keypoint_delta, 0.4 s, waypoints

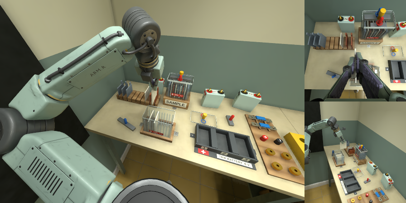R 9 266 407, 14 88 46, 95 1 -30, 3. Base. Head -2 42. Camera 497, 0 67 74, 100 0 0

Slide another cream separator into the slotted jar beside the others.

R531513422509497503500497506 B500500500
